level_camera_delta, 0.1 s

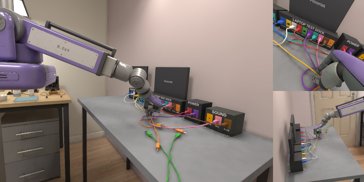R 79 221 722, -11 96 25, 90 -1 43, 0, tips 16 40 123, 17 55 121, 6 37 87, -9 31 78, -18 32 70. Base. Camera 248, 1 14 99, 100 -5 0

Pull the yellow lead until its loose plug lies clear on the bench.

R499496500500499500500t499501500i500497499m500499500r500500499l501501500 B500500500
